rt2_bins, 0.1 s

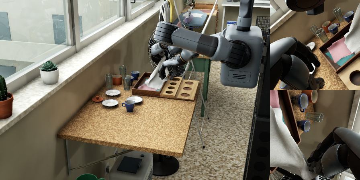R 518 -321 189, -11 -77 -63, 98 1 -18, 0, tips 14 39 124, 24 50 125, 6 50 126, -13 48 121. L 420 -88 149, 16 -8 -98, -98 12 -17, 24, tips 17 -26 123, 25 -67 124, 6 -67 124, -14 -66 121. Base. Camera 91 1618 794, 27 -88 -39, -96 -29 0

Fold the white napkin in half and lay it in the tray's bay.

0 128 130 130 132 127 128 255 128 128 128 128 128 128 128 128 128 128 128 128 127 130 128 128 128 128 191 128 128 128 128 128 128 128 128 128 128 128 128 128 128 128
